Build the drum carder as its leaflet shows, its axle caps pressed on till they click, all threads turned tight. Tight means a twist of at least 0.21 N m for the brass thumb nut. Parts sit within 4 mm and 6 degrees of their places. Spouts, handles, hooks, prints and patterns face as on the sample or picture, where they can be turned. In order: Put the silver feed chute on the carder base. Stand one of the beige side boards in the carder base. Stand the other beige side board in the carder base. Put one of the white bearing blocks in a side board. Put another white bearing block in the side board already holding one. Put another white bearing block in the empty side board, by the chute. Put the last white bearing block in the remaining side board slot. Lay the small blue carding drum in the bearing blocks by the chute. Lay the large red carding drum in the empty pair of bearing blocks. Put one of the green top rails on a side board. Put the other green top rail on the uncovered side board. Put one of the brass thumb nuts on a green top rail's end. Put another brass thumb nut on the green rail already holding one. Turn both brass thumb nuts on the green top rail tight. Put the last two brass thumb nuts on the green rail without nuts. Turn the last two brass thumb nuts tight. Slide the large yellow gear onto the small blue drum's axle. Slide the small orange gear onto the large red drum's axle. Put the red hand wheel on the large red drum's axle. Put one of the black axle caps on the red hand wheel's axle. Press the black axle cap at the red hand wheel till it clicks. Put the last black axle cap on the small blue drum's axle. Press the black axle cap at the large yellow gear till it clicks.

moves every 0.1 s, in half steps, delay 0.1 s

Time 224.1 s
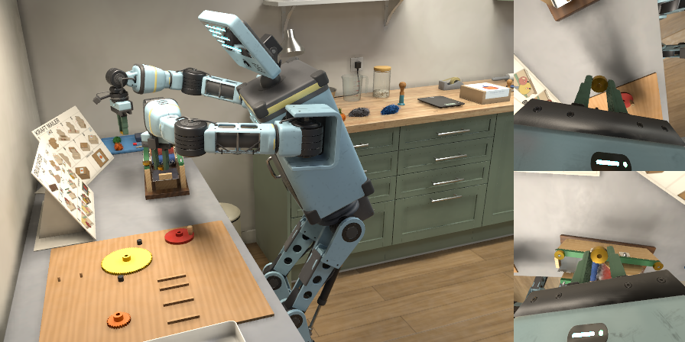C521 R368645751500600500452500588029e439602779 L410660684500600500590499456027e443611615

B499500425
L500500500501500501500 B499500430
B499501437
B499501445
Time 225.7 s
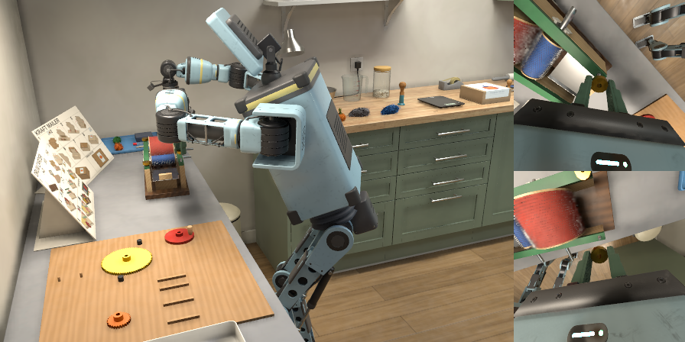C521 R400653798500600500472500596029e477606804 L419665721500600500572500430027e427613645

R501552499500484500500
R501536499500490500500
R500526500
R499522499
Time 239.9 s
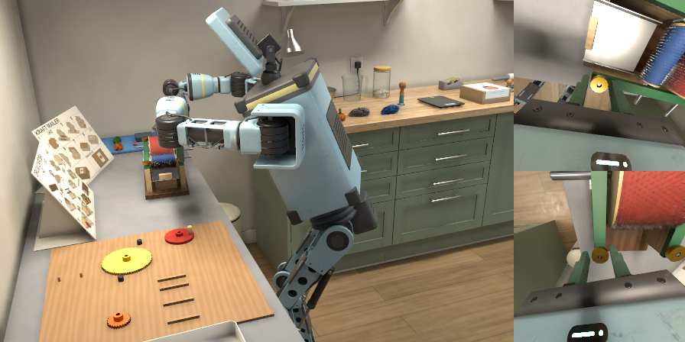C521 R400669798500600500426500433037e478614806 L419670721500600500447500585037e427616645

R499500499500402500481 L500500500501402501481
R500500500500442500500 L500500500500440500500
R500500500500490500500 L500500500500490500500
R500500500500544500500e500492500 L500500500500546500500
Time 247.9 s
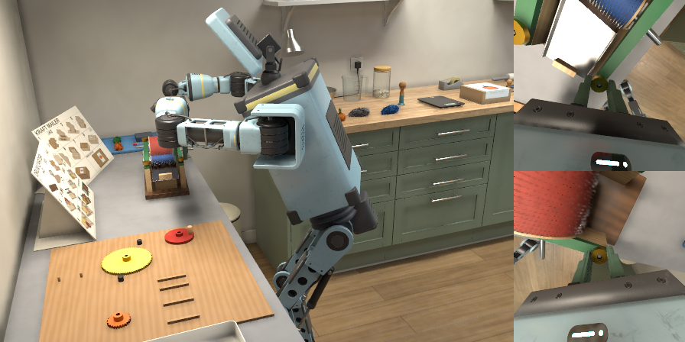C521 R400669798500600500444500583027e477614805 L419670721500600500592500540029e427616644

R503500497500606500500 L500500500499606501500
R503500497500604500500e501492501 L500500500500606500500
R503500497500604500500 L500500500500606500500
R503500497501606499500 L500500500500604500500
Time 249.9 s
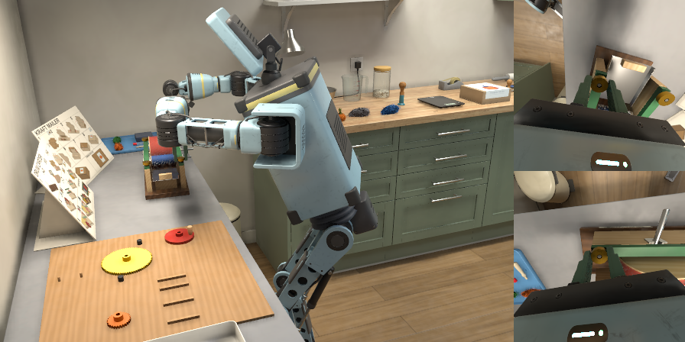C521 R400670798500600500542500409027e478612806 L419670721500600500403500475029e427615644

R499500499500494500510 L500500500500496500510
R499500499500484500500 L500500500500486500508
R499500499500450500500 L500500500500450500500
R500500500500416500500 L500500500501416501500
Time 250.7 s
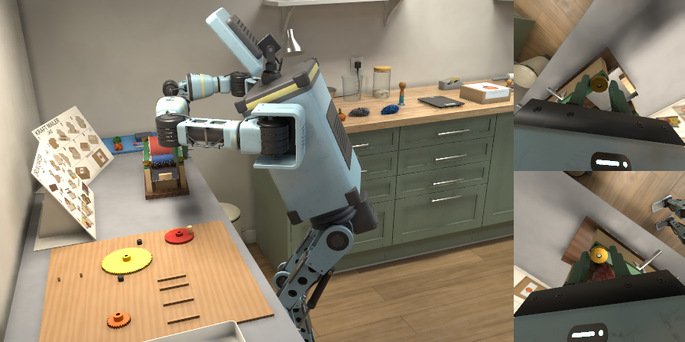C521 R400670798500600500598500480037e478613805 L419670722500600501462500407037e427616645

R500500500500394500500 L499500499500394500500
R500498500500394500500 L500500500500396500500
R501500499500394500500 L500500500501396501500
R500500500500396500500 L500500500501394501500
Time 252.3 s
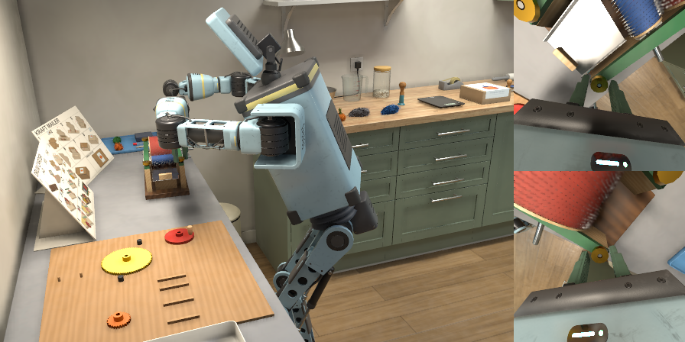C521 R400669798499600500405499532037e478614806 L419670721500600500548500588037e427617645

R501500501501394499500 L500500500500394500500
R501500501499394499500 L500500500500396500500
R499500501499396499500 L501500501501396501500
R497502500500396500500e499494499 L500500500501394501500
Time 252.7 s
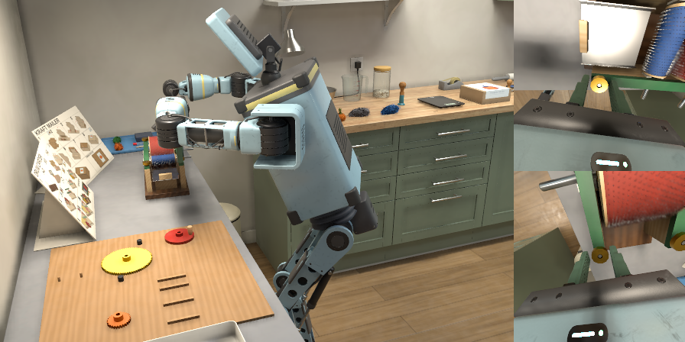C521 R401669798500600500410500455037e478614806 L419670721500600500473500596037e427617645

R499500499500394500500 L500500500501394499500
R500498500500402500481 L500500500501402499481
R500500500500442500500 L500500500500442500500
R501502501500490500500 L500500500500490500500
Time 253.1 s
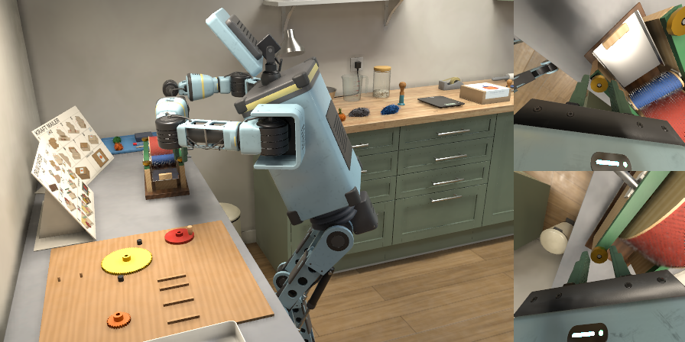C521 R400669798500600500462500408029e478614806 L419670721500600501416500555031e427617645

R500502500500544500500 L500500500500544500500
R500502500500586500500 L500500500500586500500
R501502499500604500500 L500500500500604500500
R501502499500606500500 L500500500499606501500
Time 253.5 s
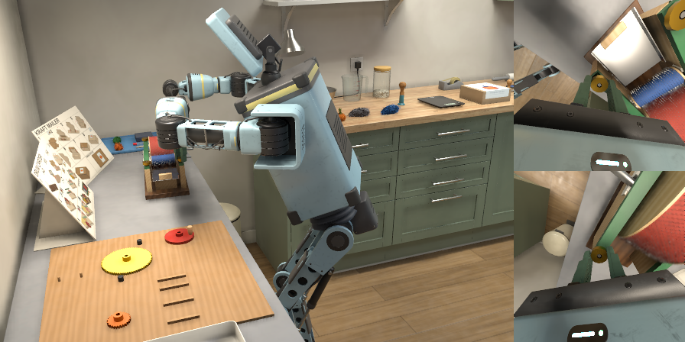C521 R400669798500600500423500437027e478614806 L419670721500600501452499588029e427617644

R501502499500604500500 L500500500499604501500
R501502499500604500500 L500500500497604500500
R501502499500606500500e500494500 L500500500499606499500
R501502499500606500500 L500500500500606500500
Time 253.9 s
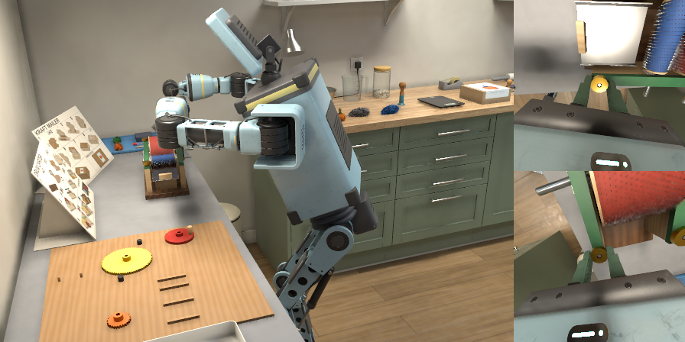C521 R400669798500600500400500499027e477614806 L419670721500600500518500598029e427617645

R501502499500606500500 L500500500500606500500
R501502499500606500500 L500500500499606501500
R501502499500606500500 L500500500499606501500
R501502499500606500500 L500500500499606501500
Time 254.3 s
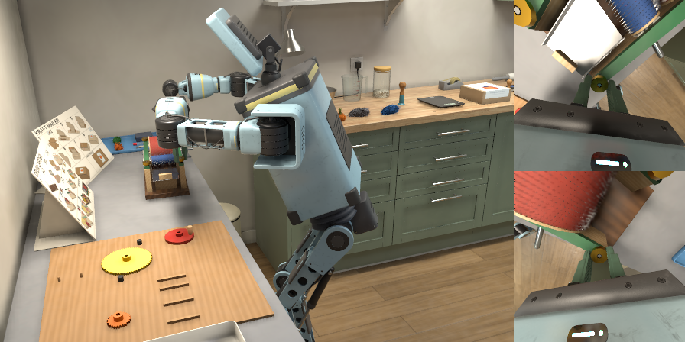C521 R400669798500600500429500570027e477614806 L419670721500600501582500557029e427616644

R501502499500606500500 L500500500499606501500
R501502499501604499500 L500500500499606501500
R501502499501604499500e501494499 L500500500499606501500
R500502497500606500500 L500500500500606500500
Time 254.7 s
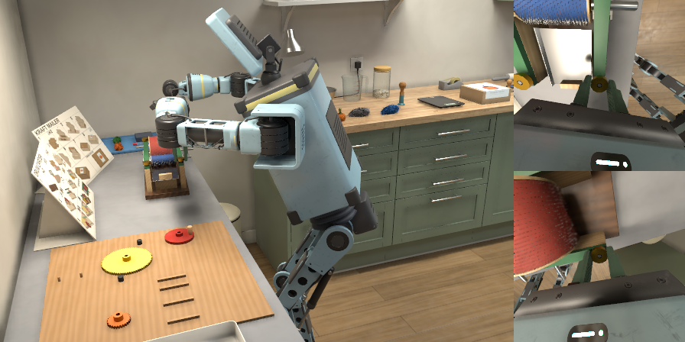C521 R400670798500600500498500600027e477613805 L419670721500600500599500483029e427616644

R500502497500606500500 L500500500500606500500
R500502497501606499500 L500500500499606499500
R500502497501606499500 L500500500497606500500
R500502497500606500500 L501500501499606501500
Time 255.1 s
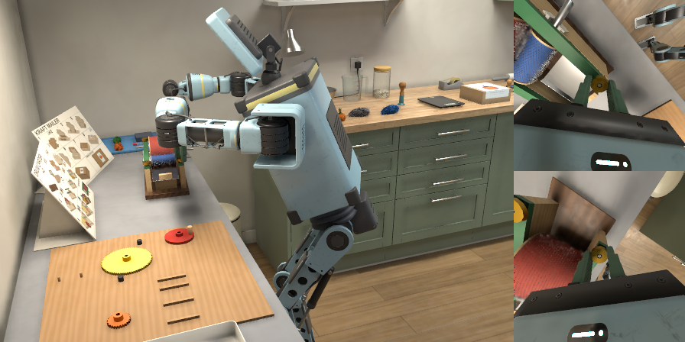C521 R400670798500600500570500572027e477613805 L419670721500600501558501419029e427616644

R500502497500604500500 L501500501500606500500
R500502497500604500500e500494500 L501500501499606499500
R500502497500606500500 L500500500499606499500
R500502497500606500500 L500500500499606499500
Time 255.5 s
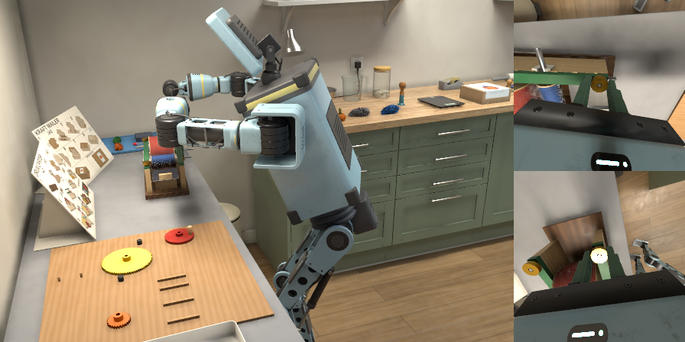C521 R400670798500600499600500493027e478613806 L419670721500600501474501403029e427616644

R499502499500606500500 L500500500497604500500
R499502499500606500500 L500500500499604501500
R500502500500604500500 L500500500499606501500
R500502500500598500500 L500500500499600501500
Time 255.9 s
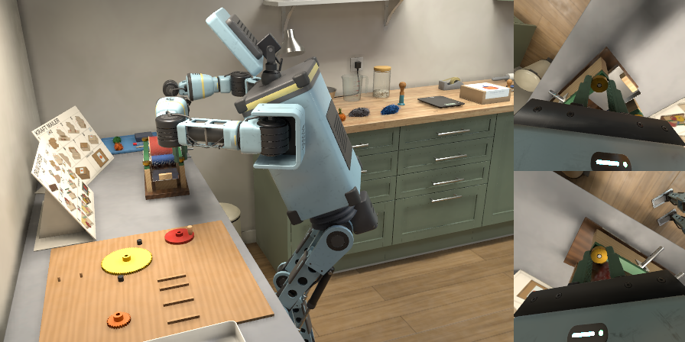C521 R400670798499600500573500431027e478613806 L419670721500600501419500441029e427616644

R500502500500562500500 L500500500499562501500
R500500500500524500500 L500500500499522501500
L500500500500504500500
hold
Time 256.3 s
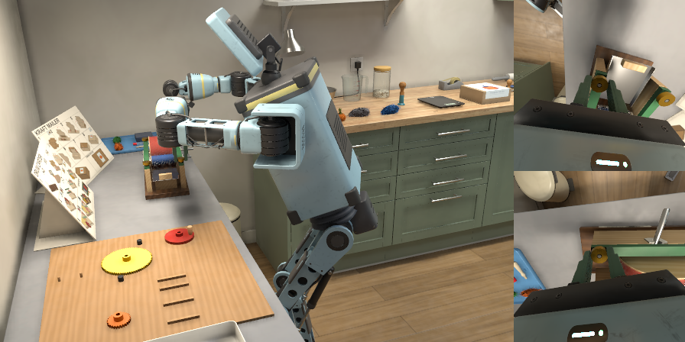C521 R400670798499600500542500409027e478613806 L419670721500600501403500475029e427616644

hold
R500500500500496500510 L500500500500496500510
R499500499500484500500 L500500500500486500508
R499500499500450500500 L500500500500452500500
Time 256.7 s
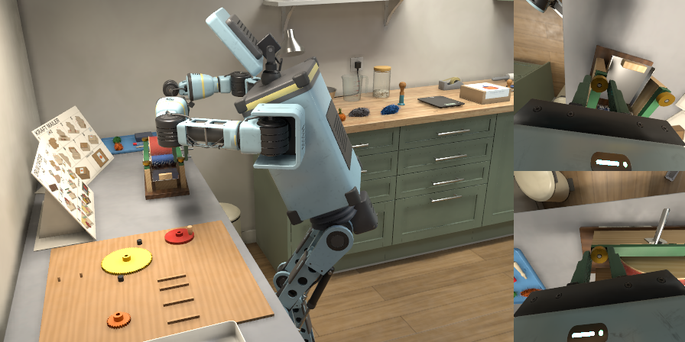C521 R400670798499600500546500411037e478613806 L419670721500600501404500471039e427616644

R500500500500418500500e496494499 L500500500500416500500
R500500500500400500500 L500500500500398500500
R500500500500396500500 L500500500500394500500
R501502499500396500500 L500500500501394501500
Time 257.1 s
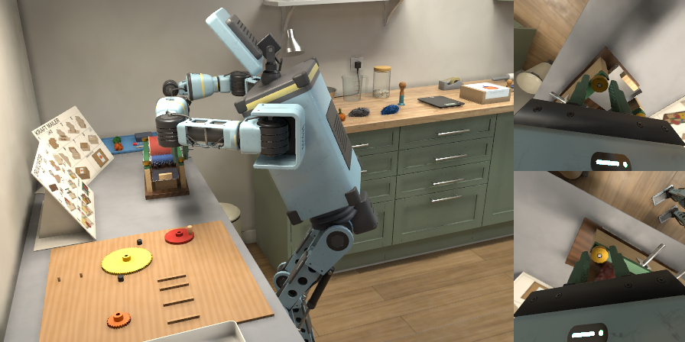C521 R400670798500600499595500469037e478612805 L419670721500600500453500412037e427616645

R500500497500396500500 L500500500501396501500
R500500500500396500500 L500500500501396499500
R500500500500404500481 L500500500501394499500
R500500500500442500500 L500500500500394500500
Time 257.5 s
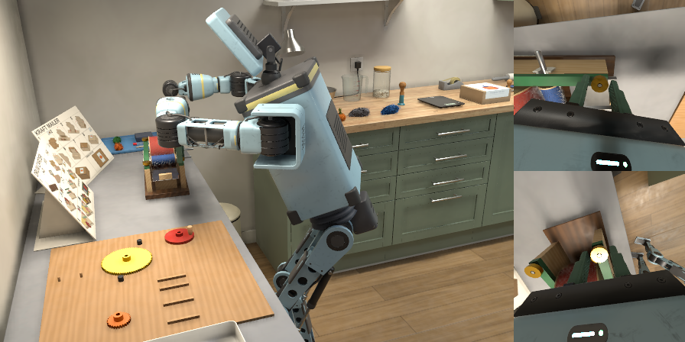C521 R400670798500600499594500533029e477613805 L419670722500600501519501402037e427616645

R500500500500490500500 L501500499500396500500
R500500500500534500500 L500500500501396501500
R500500500500564500500 L499500499501394501500
R499500501500578500500 L500500500500394500500
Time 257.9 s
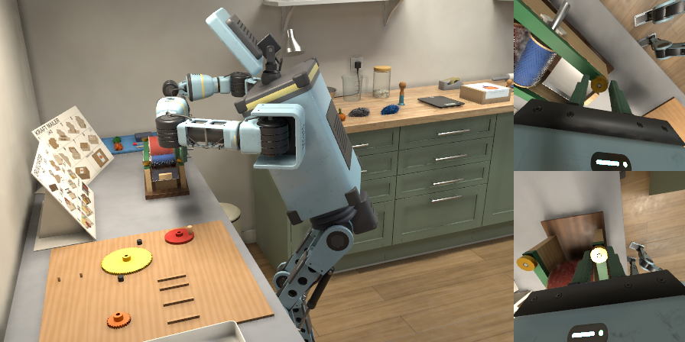C521 R400670798500600499598500518027e477613805 L419670721499600500582501443037e427616645

R499500501500582500500e503492500 L500500500501396499500
R500500500500582500500 L500500500501396499500
R500500500500576500500 L500502500500402500481
R500500500500550500500 L500500500500442500500
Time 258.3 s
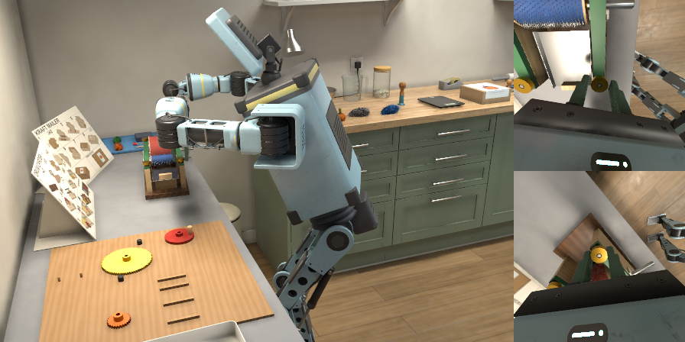C521 R400670798500600499593500462029e478612806 L419670721500600500599500515035e427617645

L501500501500490500500
R501500501501506499500 L500500500500540500500
L500500500500578500500
L500500500500594500500
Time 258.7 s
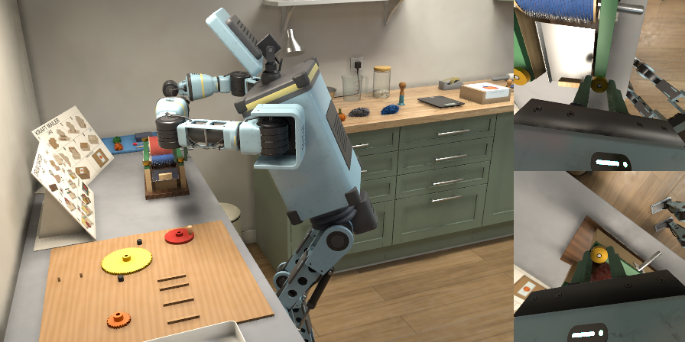C521 R400670798500600500589500454029e477612805 L419670721500600500599500485029e427617645

L500500500500596500500
L500500500500596500500
L500500500500598500500
L500500500499598501500
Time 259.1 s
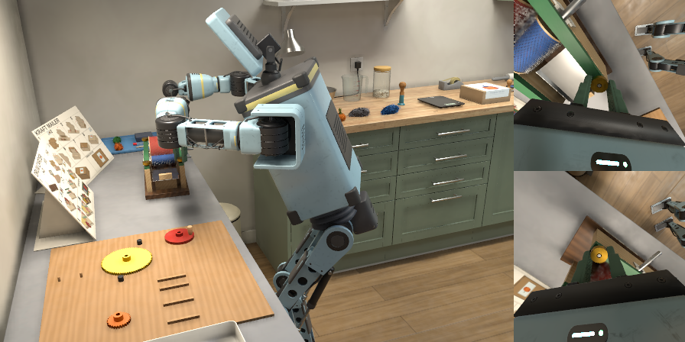C521 R400670798500600500589500454029e477612805 L419670721500600501565500424029e427617645

L500500500499596501500
L500500500500596500500
L500500500500596500500
L500500500500598500500
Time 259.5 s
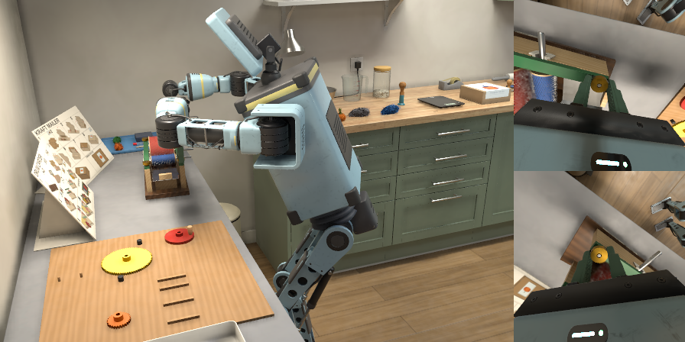C521 R400670798500600500589500454029e477612805 L419670721499600501500501400029e427616644

L500500500497592500500
L500500500497556500500
L500500500500520500500
hold
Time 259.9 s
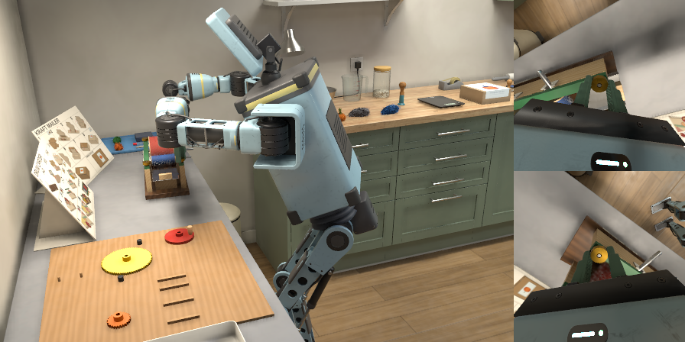C521 R400670798500600500589500454029e477612805 L419670721500600501467501406027e427616644

hold
R500500500500536500500 L501500501500538500500
R501500501500566500500 L501500501500566500500
R500500500500550500500 L500500500500552500500
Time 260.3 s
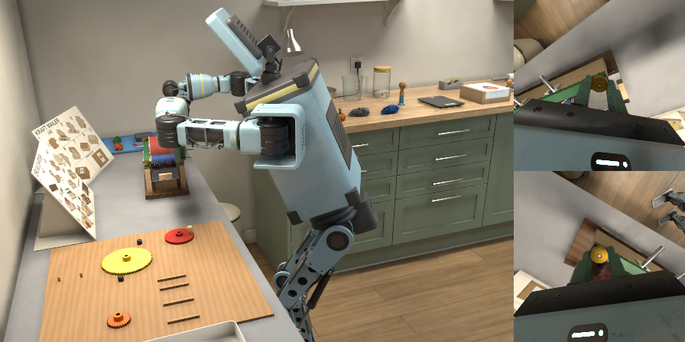C521 R400670798500600500572500431029e477613805 L419670721500600501442501418029e427616644

R500500500500520500500 L500500500500522500500
hold
hold
R500500500500534500500
